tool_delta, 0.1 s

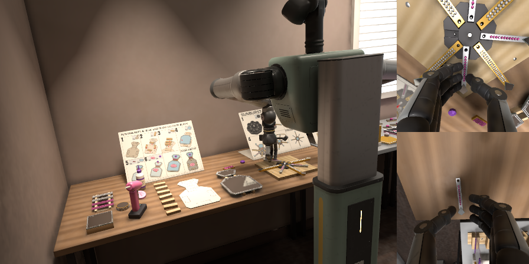R 695 547 1453, 0 100 0, -37 0 93, 25, tips 0 -22 145, 23 20 147, 0 20 146, -23 20 147. L 335 556 1446, 0 100 0, -45 0 -89, 4, tips 0 14 144, 23 -8 146, 0 -8 146, -23 -8 146. Base. Camera 605, -2 25 97, 99 10 0

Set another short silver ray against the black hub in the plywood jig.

R500500500500500500499t500500500i500500500m500500500r500500500 L500501502500501500496t500477488i500514494m500512495r500512494
